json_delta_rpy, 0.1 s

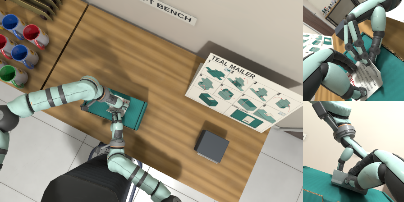R 470 -3 144, 68 48 -55, 69 -18 70, 0, tips 14 34 104, 17 43 106, 4 44 104. L 513 -6 129, 1 -1 -100, 5 100 -1, 41, tips 10 -13 104, 17 -66 105, 3 -66 105. Base. Camera 478 -181 1090, 10 4 -99, 31 -95 -1

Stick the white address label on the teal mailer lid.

{"left": {"position": {"x": -3.8, "y": 0.4, "z": -0.8}, "grip": 0.50, "thumb": {"thumb_x": 1.1, "thumb_y": -0.7, "thumb_z": -0.7}}}
